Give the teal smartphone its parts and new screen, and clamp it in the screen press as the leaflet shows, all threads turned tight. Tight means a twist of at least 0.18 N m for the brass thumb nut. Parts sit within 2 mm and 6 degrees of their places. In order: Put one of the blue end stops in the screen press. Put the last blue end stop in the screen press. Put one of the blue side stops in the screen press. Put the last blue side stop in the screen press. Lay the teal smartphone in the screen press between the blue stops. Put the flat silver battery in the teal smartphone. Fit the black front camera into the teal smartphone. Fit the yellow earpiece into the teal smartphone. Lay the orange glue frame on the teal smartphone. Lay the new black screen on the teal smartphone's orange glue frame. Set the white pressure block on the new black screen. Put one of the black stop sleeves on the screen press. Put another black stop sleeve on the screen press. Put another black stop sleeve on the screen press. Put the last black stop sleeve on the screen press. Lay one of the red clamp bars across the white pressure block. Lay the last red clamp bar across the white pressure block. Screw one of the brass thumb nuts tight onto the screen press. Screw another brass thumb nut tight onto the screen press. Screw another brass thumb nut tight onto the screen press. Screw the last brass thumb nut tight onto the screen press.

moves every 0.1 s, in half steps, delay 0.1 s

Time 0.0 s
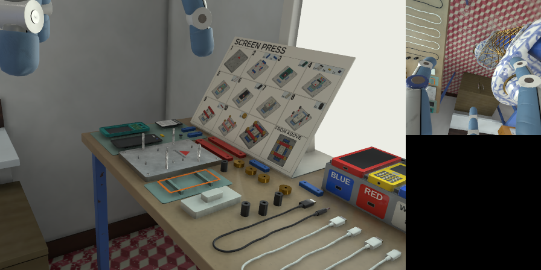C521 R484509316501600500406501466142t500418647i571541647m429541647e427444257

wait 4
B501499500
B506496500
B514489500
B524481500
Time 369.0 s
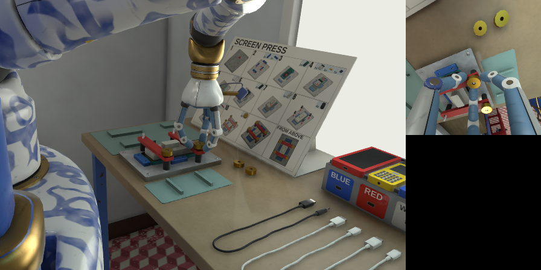C521 R503578440500600499471499404027t500478646i519511647m482510647e511489364

R500498500500514500500t500504500i495497499
R500500500500536500500t500505500i499500499m501500499
R500500500500558500500t500502499i497499498m503498498
R500500500500582500500t500505497i490495495m510493495
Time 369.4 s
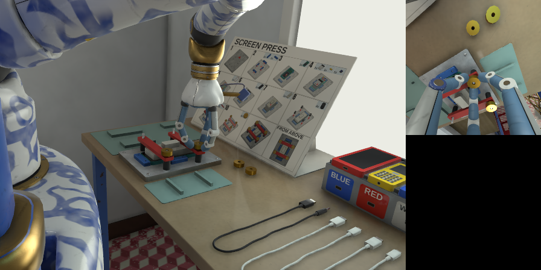C521 R503578441499600500453499412022t500482647i517509647m484510647e511488364

R500500500500602500500t500510495i483492492m515489492
R500500500500610500500t500513494i480491490m518488490
R498498501500610500500
R498498501500612500500
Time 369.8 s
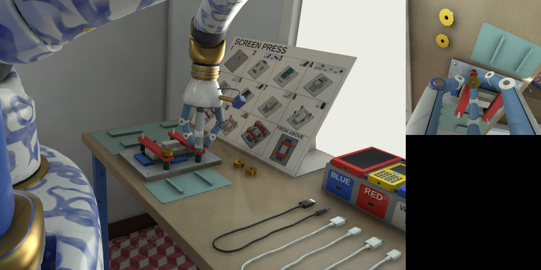C521 R503578440499600500406499467019t500483646i516508646m485509647e509484365

R498500501500612500500i481493490
R498498501500612500500
R498498501500610500500
R498500501500612500500
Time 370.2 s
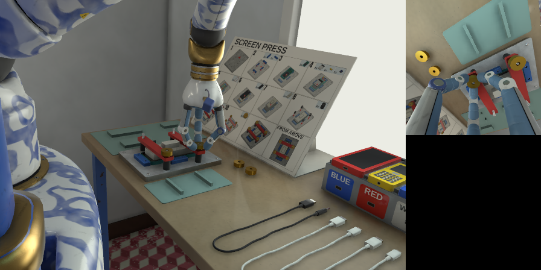C521 R503578440500600501412499547019t500483646i516507646m485509647e505477367

R498500501500612500500i481494491
R498498501501612502500
R499498502501610502500
R501500502500610500500
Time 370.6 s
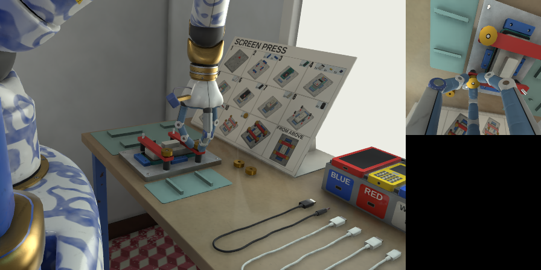C521 R503578440500600502475498597019t500483646i515507646m485509647e501470370

R499500502500612500500
R499500502500612500500i481495491m517489490
R500500500500612500500e483486513
R500498500500612500500e495496504
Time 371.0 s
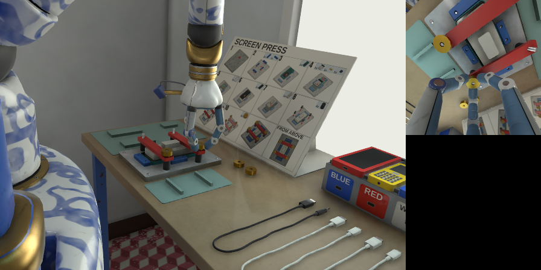C521 R503578440501600501555498584019t500483646i515508646m484508647e495465375

R500500500500606500500e502502499
R500500500500580500500e504504499
R500498500500552500500t500510495i484496492m515490491
R500500500500526500500t500508496i486497494m513492493
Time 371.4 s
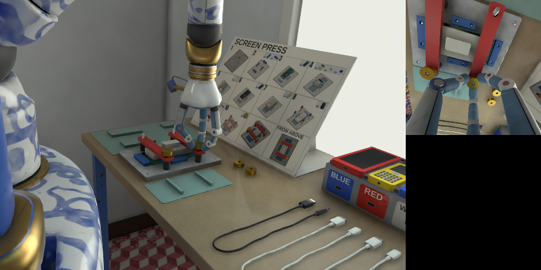C521 R503578440502600500595498531019t500483646i515508647m484509647e495465376

Rt500509496m514491493
Rt500510495i484496492m516489491
Rt500511495i482495491m518488490
R500500500500502500500t500515493i477493488m522486486
R500500500500516500500t500523486i468487477m532480475
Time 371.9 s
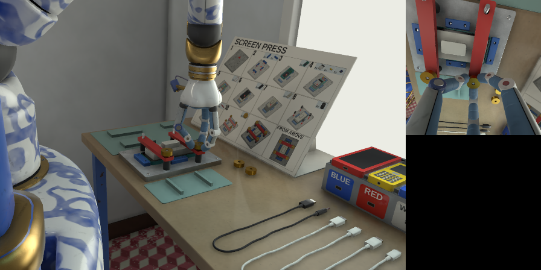C521 R503578440502600500597498524019t500483646i515508647m484509647e494464376

R500498500500532500500t500527483i464484472m535478470e503502497
R500498500500548500500
R500498500502560499500m535478470e505504496
R500498500502568499500i464486473m535477470
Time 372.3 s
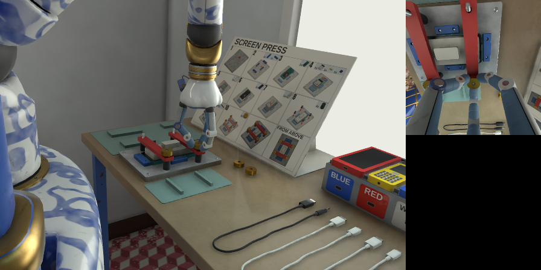C521 R503578440502600500600498497018t500484645i515507646m485510647e494464377

R500498500501568502500e499498502
R500498500500560500500i462488472m533476470e504504499
R500498500500550500500
R500498500500540500500t500525485i461491472m531472470
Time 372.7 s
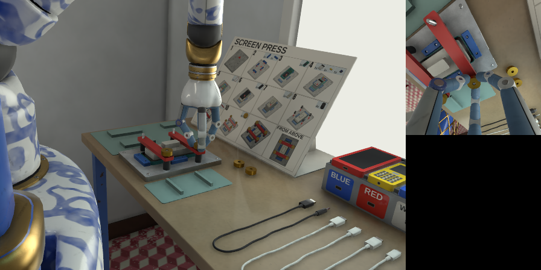C521 R503578440501600500588499453018t500485645i517505646m487512646e495465376

R500498500500534500500
R500498500500532500500e503504497
R500498500500530500500i460492472m530471471e510510491
R500498500500528500500
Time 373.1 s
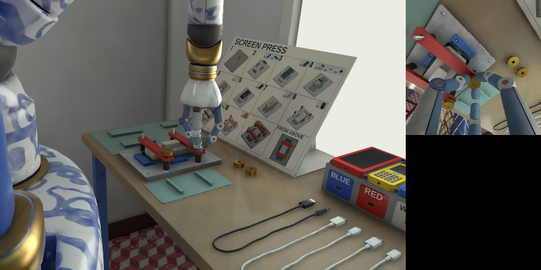C521 R503578440501600499574499432018t500485645i517505646m487513646e495465377

R500498500500524500500
R500498500500522500500i459493472m530470470
R500498500500520500500
Rt501524485i459495472m529469470
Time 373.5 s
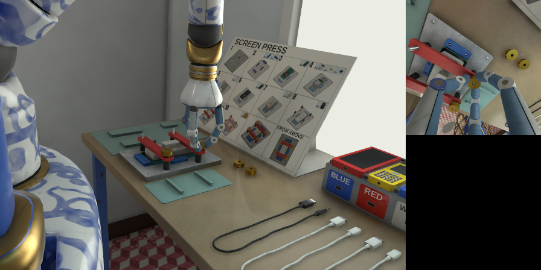C521 R503578440501600499561499421018t500485645i516505646m487513646e495465377

hold
hold
Rt500513493i477493487m518483487
Rt500501500i500499500m501500500
Rt500499500i500501500m499500500
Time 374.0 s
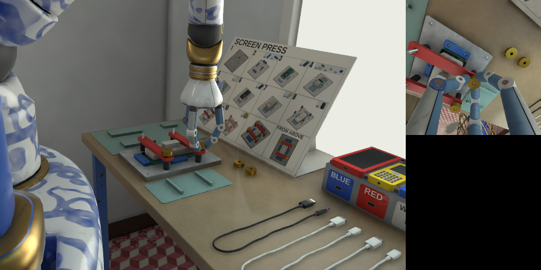C521 R503578440501600499559499420018t500485645i517505646m487513646e494465377

Rt500499500i500502500m498500500
R500500500500502500500t500498499i500502499m498500499
Rt500498499i501502499m498500499
Rt500493500i504506500m493501500
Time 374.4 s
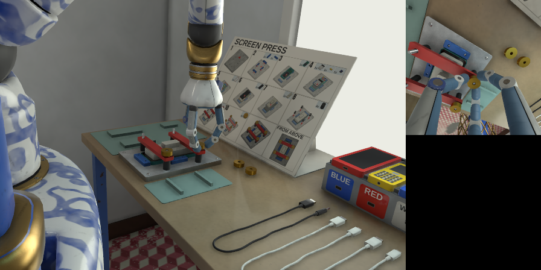C521 R503578440501600499559499419023t500482646i519505647m485515647e494464377

Rt500494501i504507500m493499500
Ri502505500
Rt500498501m498498500
R502490499
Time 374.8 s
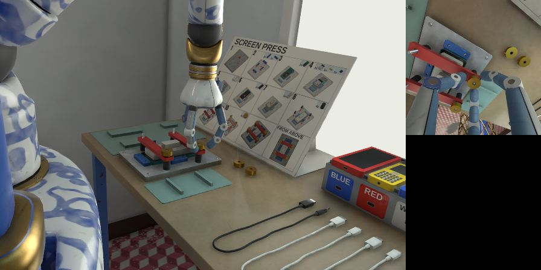C521 R503578440501600499558499419034t500476646i523512646m479514646e494464377

R504470499
R512462498500486500500
R522470497500462500500
R532486494501438502500
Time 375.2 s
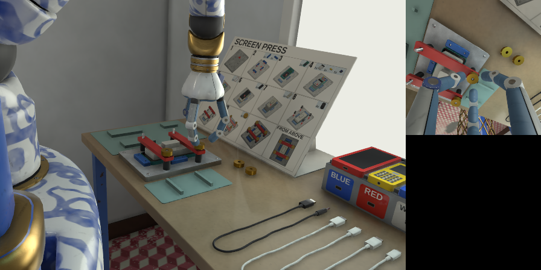C521 R504573440501600499562499421035t500475646i522512646m478513646e493462375

R533498492501422502500
R531506493500414500500
R527512494500412500500
R527512494500412500500
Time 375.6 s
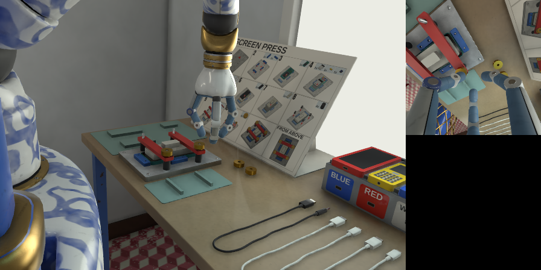C521 R511572439501600500593499464035t500475646i522512646m478513646e499467369

R527510494502412499500
R525510494502412499500
R524512495500412500500
R524512495500412500500
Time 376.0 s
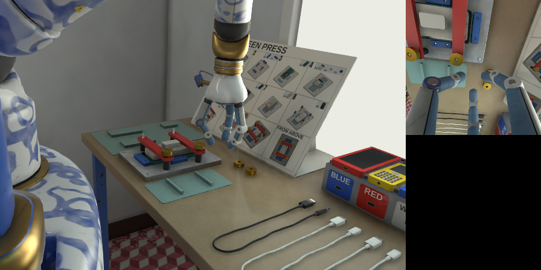C521 R517574437501600501596499529035t500475646i522512646m478513646e504475365

R524512495500412500500
R525510494500412500500
R525510494498414499500
R527512494499412498500
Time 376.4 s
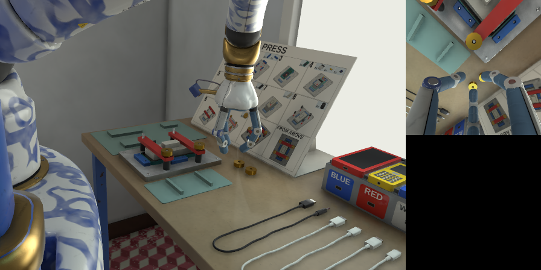C521 R522577436500600501558499581035t500475646i522512646m478513646e509483361

R528514496500412500500
R531516493500414500500
R536518493500414500500
R532520494499432498500e506516505
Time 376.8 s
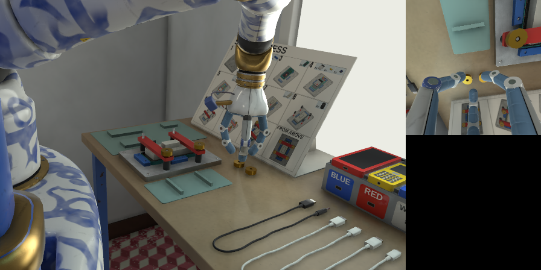C521 R528580435500600501497499600035t500475646i522512646m478513646e512490359

R520524496499462498500e501504510
R508520498499486498500
R504510499
R502502499500500500500
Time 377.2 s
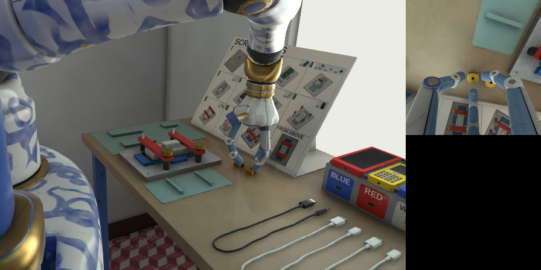C521 R533585434500600500464500593035t500475646i522512646m478513646e512493360

hold
hold
hold
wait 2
R501508502
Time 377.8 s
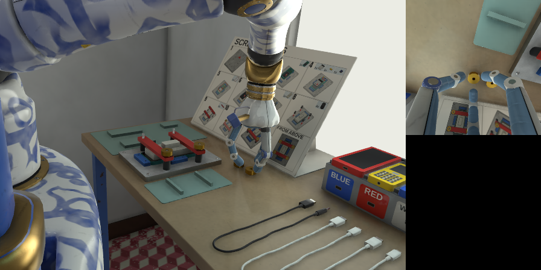C521 R533585434500600500464500593035t500475646i522512646m478513646e513493360

R501518502
R500520500
R500514500
R498508501
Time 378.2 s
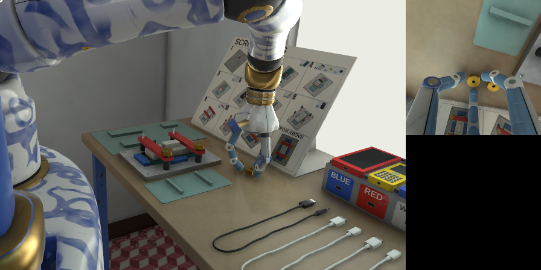C521 R533588434500600500464500593035t500475646i522512646m478513646e513495361

hold
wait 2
Rt500505500i496498500m504498500
hold
Rt500505500m504498500
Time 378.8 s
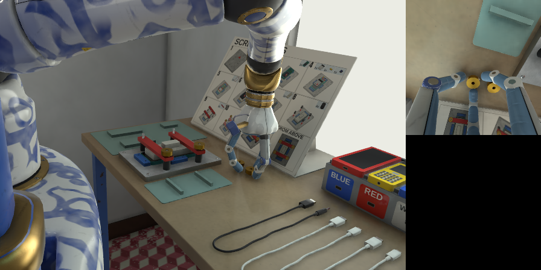C521 R533589434500600500464500593033t500476646i522512646m479512646e513495361

Rt500505500i496498500m504498500
Rt500505500m504498500
Rt500505500i496498500m504497500
Rt500502499i498499499m502498499
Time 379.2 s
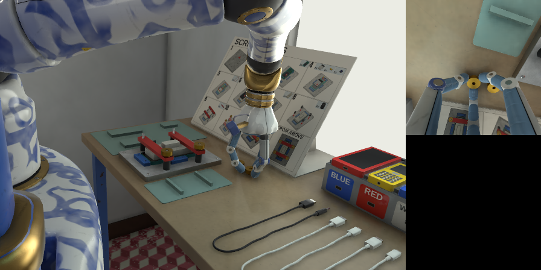C521 R533589434500600500464500593023t500482647i518510646m483510647e513495361

Rt500504497i494496496m506496496
Rt500508496i490494495m511493494
Rt500508496i490494495
R500488500
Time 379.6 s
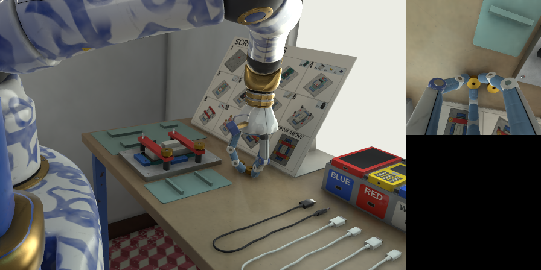C521 R533589434500600500464500593021t500483646i517509646m484509646e513495361

R496468501
R484452509500486500500
R465448523500464500500
R450456534500440500500
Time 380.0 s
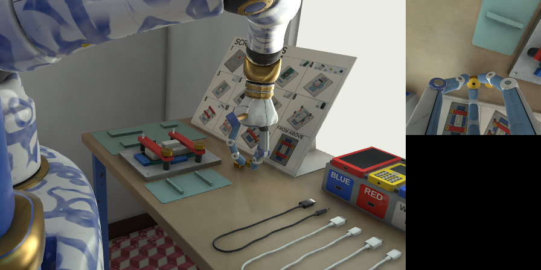C521 R532583435501600500461500592020t500483646i516509646m484509646e512492361

R442470537500420500500
R443482534498410501500
R447488533498408501500
R451488532501406502500
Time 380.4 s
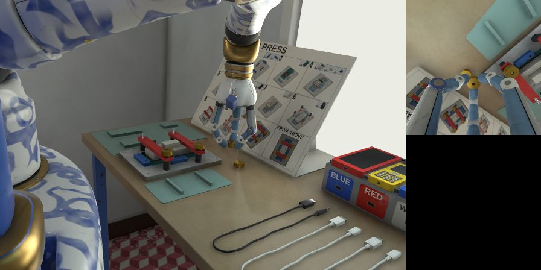C521 R520576442501600500419501558020t500483646i516509646m484509646e511490365

R455488531501406502500e494494529
R456488528500408500500e492490530
R454488529500408500500e496498526
R454488529500406500500
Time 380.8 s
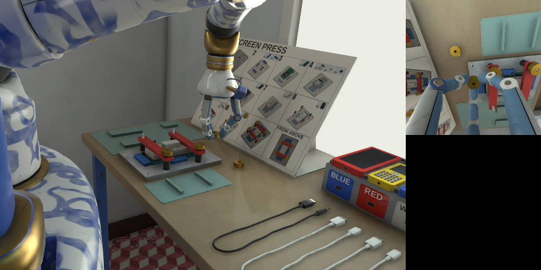C521 R510574449501600500400501493020t500483646i516509646m484509646e510489370

R453488531500406500500
R451488532500406500500e487490533
R447486533501406502500e484484536
R442488537500410500500e489500539
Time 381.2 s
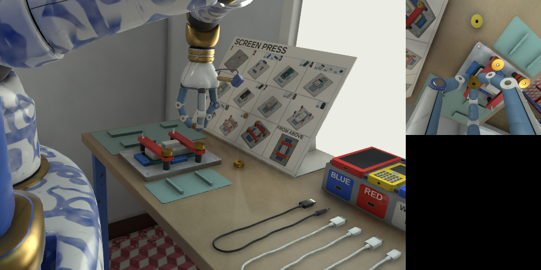C521 R500571456501600500429501430020t500483646i516509646m484509646e509489377

R439496540500416500500
R449508532500438500500
R472522517500470500500
R491524505
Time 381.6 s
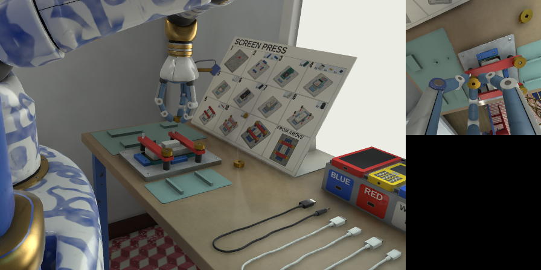C521 R488571463501600500480500402020t500483646i516509646m484509646e507491386

hold
R500502500
hold
hold
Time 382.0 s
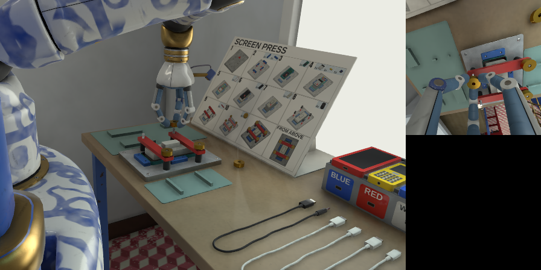C521 R486574464501600500484500401020t500483646i516509646m484509646e507492387

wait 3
R499502502501500502500t500511495i487493494m515492492
R499504502503500503500i486493493m516491491e498492499
R499508502t500512495e496488499
R500510500e495490504
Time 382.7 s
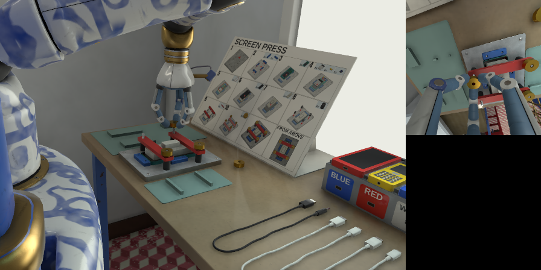C521 R486575464500600501483501401020t500484646i516509646m484509646e507492387

R500514500e499498502
R500514500500502500500e501504502
R500510500500512500500e501504502
R500502500500524500500e498496501
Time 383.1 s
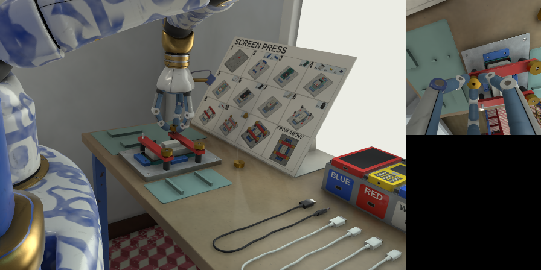C521 R486577464500600502483501402019t500484646i516509646m484510646e506491387

R500500500500546500500
R500502500500568500500
R500502500500590500500
R500500500500606500500
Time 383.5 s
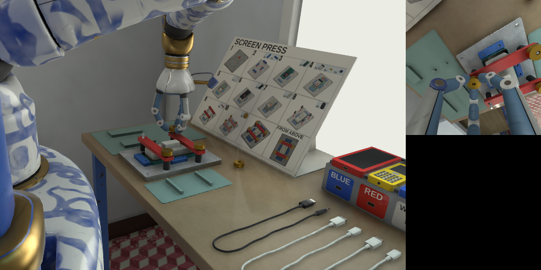C521 R486578464500600502452502412019t500484646i516509646m485510646e505489388

R499500498500612500500
R499500498500614500500
R498500501500614500500i485494492m515489491
R498500501500614500500e486480509
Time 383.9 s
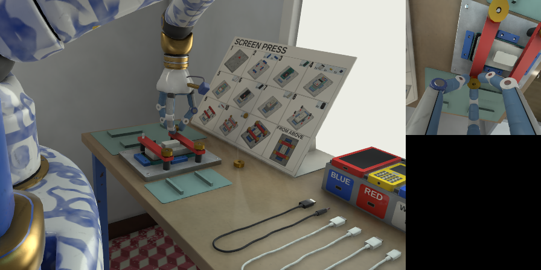C521 R487578464501600502403501474019t500484646i516509646m485510646e502484389

R498500501500614500500
R498500501500614500500
R498500501500614500500
R498500501500614500500
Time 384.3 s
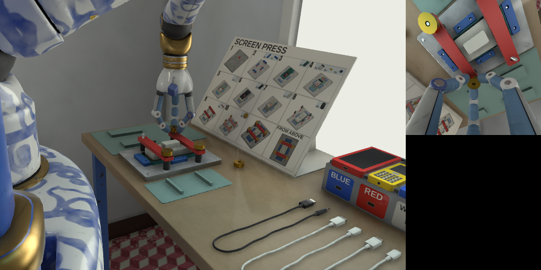C521 R486578464502600501417501556019t500484646i516509645m484509646e499479391

R498500501500614500500
R498500501501614502500
R499500502501614502500
R499500502500614500500t500512494i486495494m516491491
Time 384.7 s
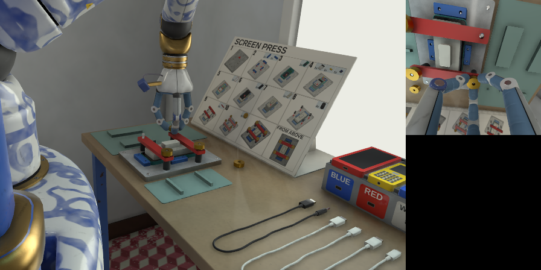C521 R486578464501600499487501599019t500484646i516509645m484509646e494474394

R499500502500614500500e487488506
R500500500502614499500e498498501
R501500502500614500500e504502499
R501500502500614500500e502502499
